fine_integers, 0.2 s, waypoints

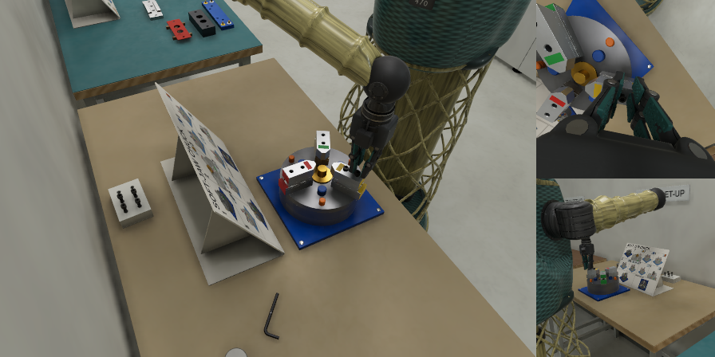R 569 71 168, 0 0 -100, 2 100 1, 17. Base. Camera 1197 246 832, -53 -37 -76, -58 81 1
56922,7100,16751,242,31395,79,1680,0,0,0

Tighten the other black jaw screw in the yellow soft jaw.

56912,7129,16743,-315,31397,81,1682,1,1,-4
